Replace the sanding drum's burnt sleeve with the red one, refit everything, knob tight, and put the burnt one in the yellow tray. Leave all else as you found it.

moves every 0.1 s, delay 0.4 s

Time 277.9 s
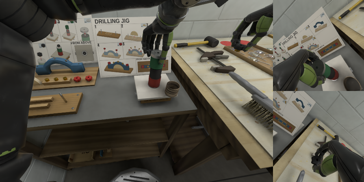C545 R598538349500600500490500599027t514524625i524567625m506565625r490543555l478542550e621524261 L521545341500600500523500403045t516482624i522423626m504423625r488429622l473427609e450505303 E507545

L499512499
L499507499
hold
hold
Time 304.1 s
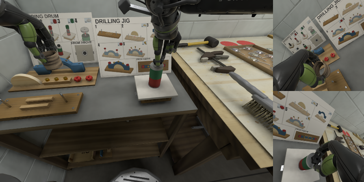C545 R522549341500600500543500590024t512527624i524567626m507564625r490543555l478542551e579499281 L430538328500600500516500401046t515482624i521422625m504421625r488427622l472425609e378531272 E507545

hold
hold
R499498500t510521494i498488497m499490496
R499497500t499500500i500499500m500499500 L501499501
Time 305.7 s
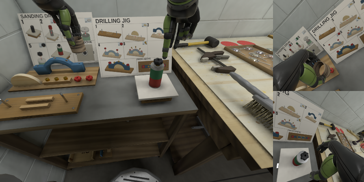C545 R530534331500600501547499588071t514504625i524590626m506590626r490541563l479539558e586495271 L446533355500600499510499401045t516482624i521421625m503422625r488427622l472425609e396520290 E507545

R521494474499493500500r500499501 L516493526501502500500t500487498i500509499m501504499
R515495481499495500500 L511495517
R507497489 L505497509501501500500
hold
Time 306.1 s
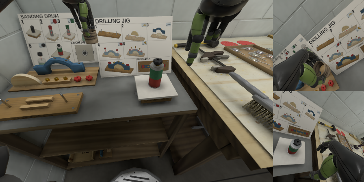C545 R541532317500600501534499594070t515504624i524590625m506589625r490541565l479539560e601497260 L455530370500600499507499400045t516482624i521421625m503422625r488427622l472425609e408517299 E507545

hold
hold
hold
hold
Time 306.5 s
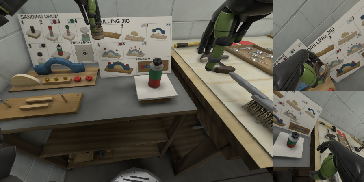C545 R545531312500600500530500595070t515504625i524590625m506589625r490540566l479539560e606499256 L458529376500600500505500400045t516482624i521422625m504421625r488427622l472425609e413516302 E507545

L500498498
R499499500
hold
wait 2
R500498498 L500497499
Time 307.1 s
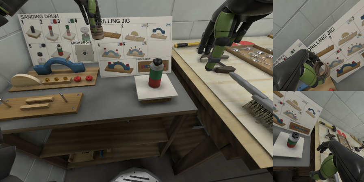C545 R545531312500600500530500595070t515504624i524590625m506589625r490540566l479539560e606499256 L458529376500600500505500400045t516482624i521422625m504421625r488427622l472425609e413516302 E507545

R500495498e500496499 L500494499e500494499
R500489499e500490499 L500489499t499487498e500489499
R500484499e501484500 L500483498e499484500
R500479499e501480500 L500479499e500481501
R500475499e500478500 L500475499e501478500
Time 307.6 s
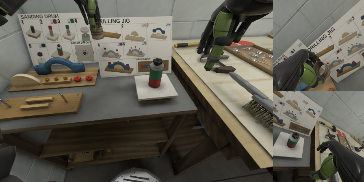C545 R545530312500600500530500595070t515504624i524590625m506589625r490540566l479539560e606499256 L458529376500600500505500400045t516482624i521422625m504421625r488427622l472425609e413516301 E507545

R500473499e499478500 L501473499e503477500
R500474499e499479500 L501473499e502477500
R501477498e500479500 L500476499t502487499e501479500
R501478498e500479500 L500478499e499479500
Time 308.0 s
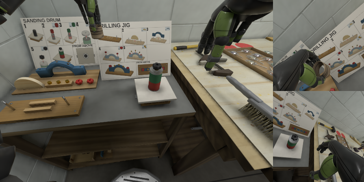C545 R545530312500600500530500595070t515504624i524590625m506589625r490540566l479539560e605498256 L458529376500600500505500400045t514482624i521422625m504421625r488427622l472425609e413515301 E507545

R500478499e500479500 L500479499e499479500
R500479499e500479500 L500479498e499480500
R500479499e500479500 L500478498e500480500
R500478499e500479500 L500477499e500479500
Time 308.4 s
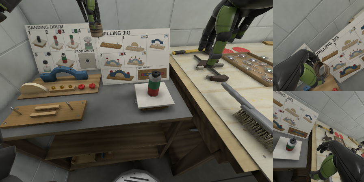C545 R545529312500600500530500595070t515504624i524590625m506589625r490540566l479539560e605498256 L458527376500600500505500400045t514482624i521422625m504421625r488427622l472425609e414514301 E507545

R500479499e500479500 L500478499e500479500
R500479499e500480500 L500479499e500479500
R500480498e501481500 L500480499e500480500
R500479498e501481501 L500479499e500481500
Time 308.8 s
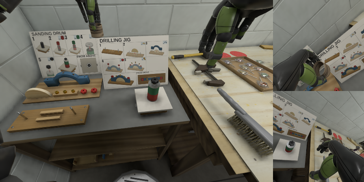C545 R545529312500600500530500595070t515504625i524590625m506589625r490540566l479539560e605497256 L458527375500600500505500400045t515482625i521422625m504421625r488427622l472425609e414514301 E507545

R500479499e500480501 L500479498e500481501
R500478499e500479500 L500478498e500480500
R500478499e500479500 L500478499e501479500
R500478498e500480500 L500477499e501479500
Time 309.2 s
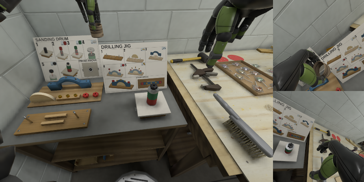C545 R545529312500600500530500595070t515504624i524590625m506589625r490540566l479539560e605498256 L458527375500600500505500400045t515482625i521422625m504421625r488427622l472425609e414514301 E507545

R500480498e501481501 L500479498e500480501
R500481498e501480501 L501480498e499481501
R501483499e502480501 L500483499e498481501
R501487499e501484500 L500487499e498485500
